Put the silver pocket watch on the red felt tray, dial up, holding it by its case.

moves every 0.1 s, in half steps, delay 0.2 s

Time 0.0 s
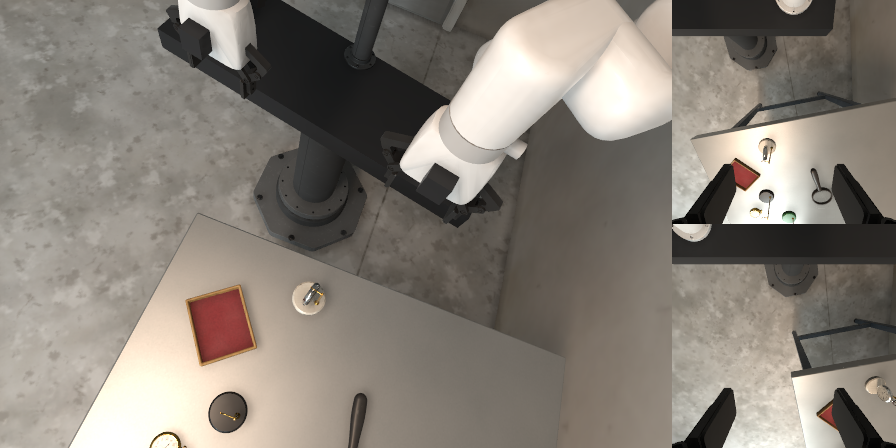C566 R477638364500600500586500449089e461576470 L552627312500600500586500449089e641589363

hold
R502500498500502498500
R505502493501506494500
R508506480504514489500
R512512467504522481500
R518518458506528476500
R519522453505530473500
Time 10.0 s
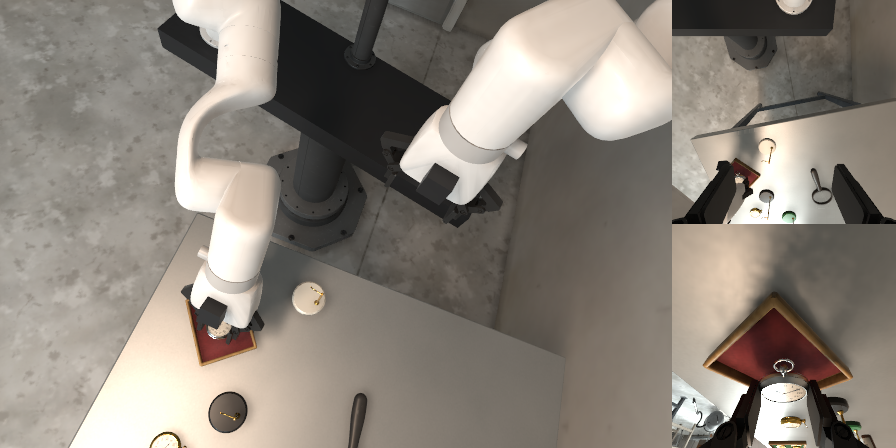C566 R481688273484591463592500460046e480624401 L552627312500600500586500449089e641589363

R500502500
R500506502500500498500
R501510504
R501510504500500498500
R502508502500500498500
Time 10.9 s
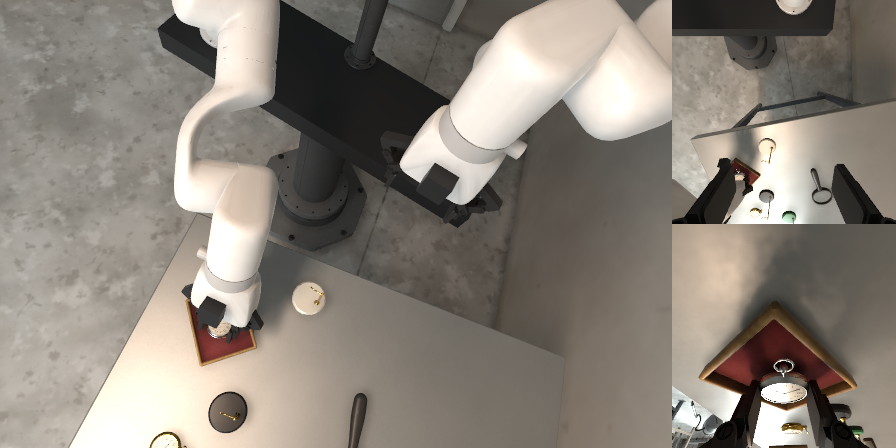C566 R480691273485592463591499460046e480624401 L552627312500600500586500449089e641589363

R502508500
R500510500
R500500500
hold
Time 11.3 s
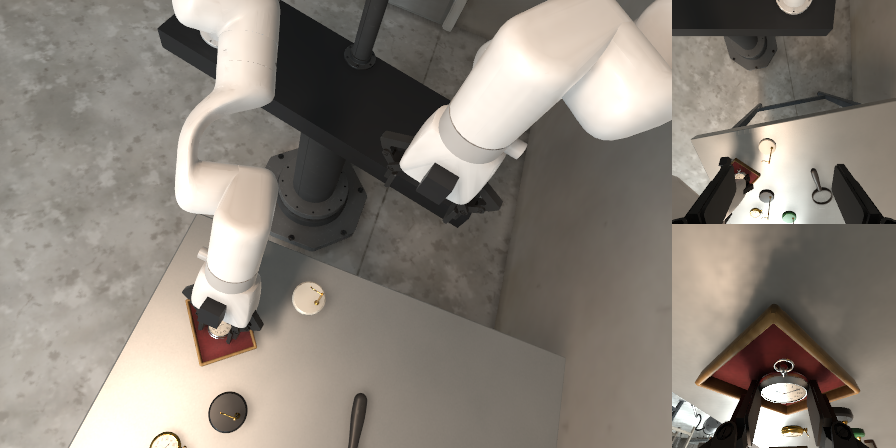C566 R480692273485592463591499459046e481624401 L552627312500600500586500449089e641589363

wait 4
R500500500500500500514
hold
hold
hold
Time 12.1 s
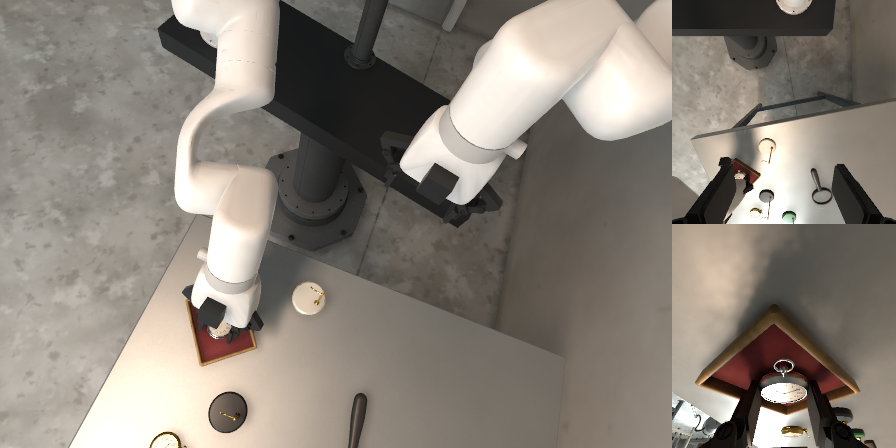C566 R480692273485592463591499460048e480624401 L552627312500600500586500449089e641589363

R500496500
R500488502
R501474506498500500504
R504458511
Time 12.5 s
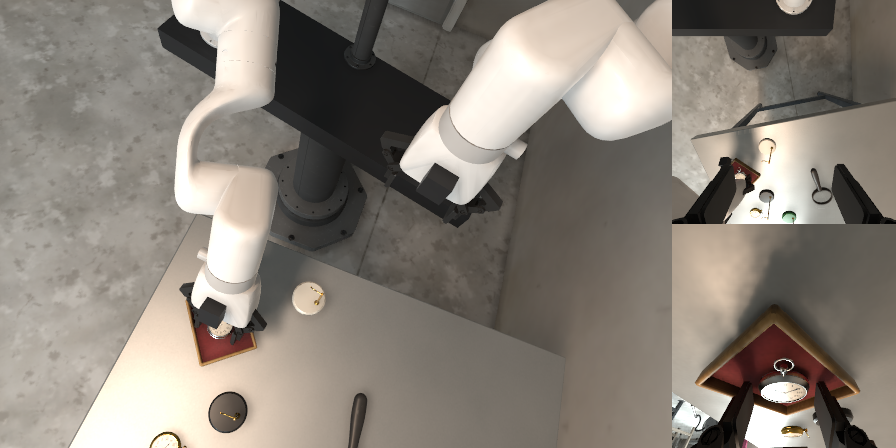C566 R480692273485592463591499460061e480624401 L552627312500600500586500449089e641589363

R507446517500500500511
R511442524
R514444530502500500504
R514448532
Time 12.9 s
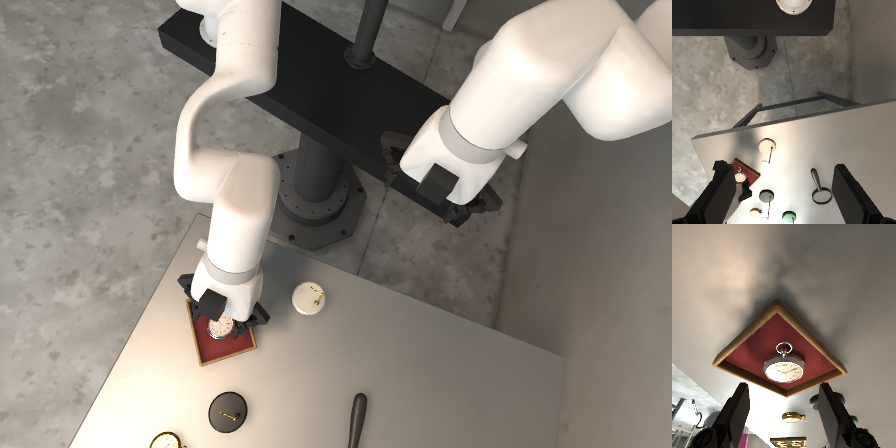C566 R481686275485591462591498460067e481618404 L552627312500600500586500449089e641589363

R510456529
R506472521
R504486511
hold
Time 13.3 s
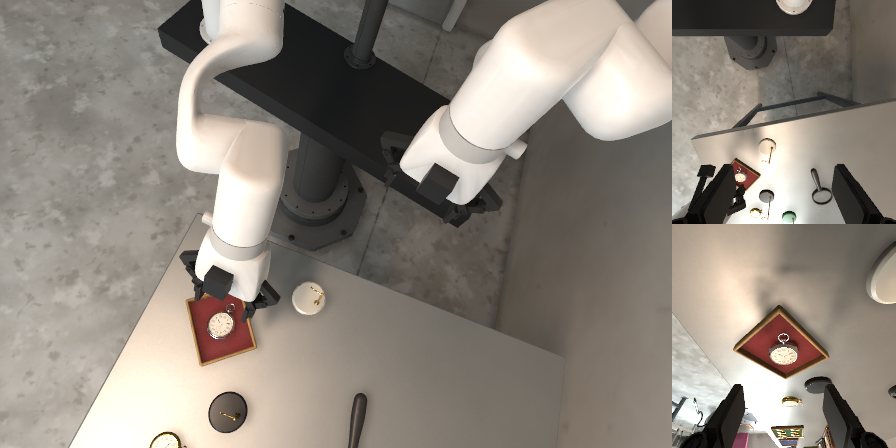C566 R484673281485591462592498460075e482609410 L552627312500600500586500449089e640589363

hold
hold
hold
hold
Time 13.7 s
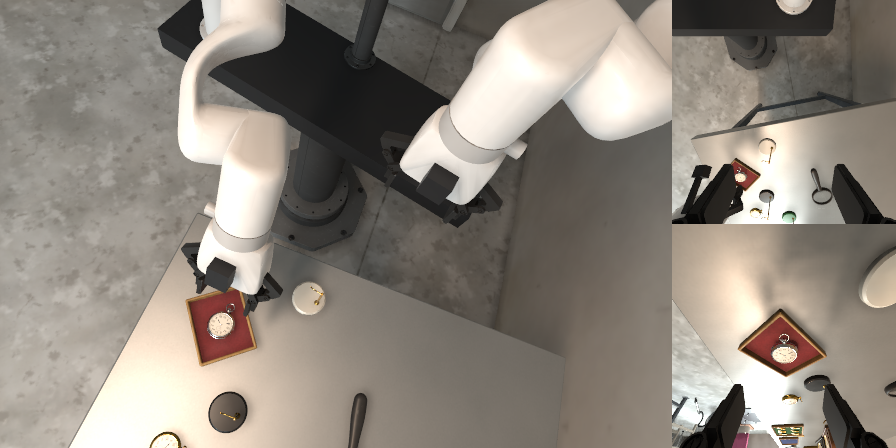C566 R484672283485592463591499460075e482607411 L552627312500600500586500449089e640589363

hold
hold
hold
hold
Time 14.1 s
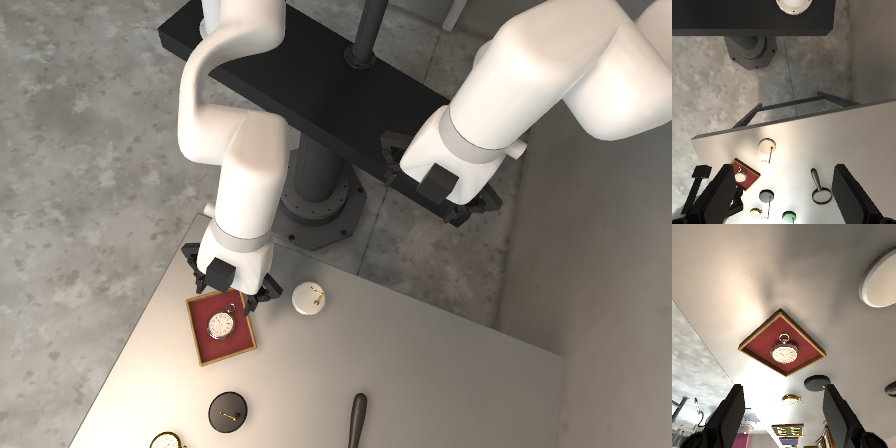C566 R484672283485592463591499460075e482607411 L552627312500600500586500449089e641589363

hold
hold
hold
hold
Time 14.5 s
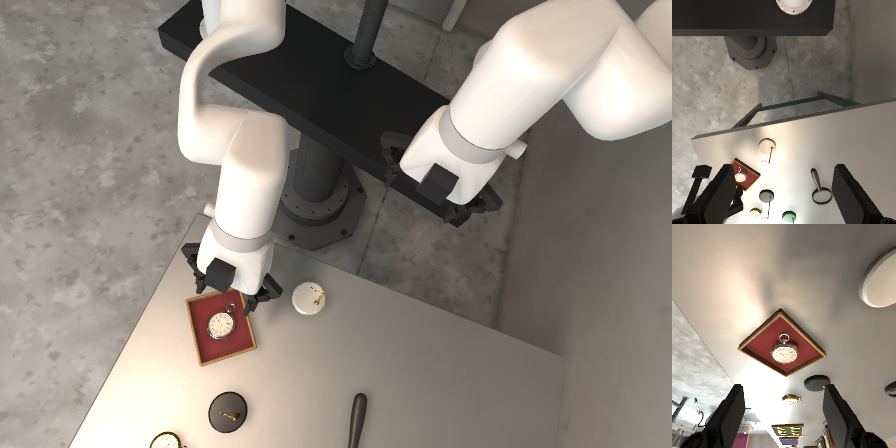C566 R484672283485592463591499460075e482607411 L552627312500600500586500449089e641589363

done
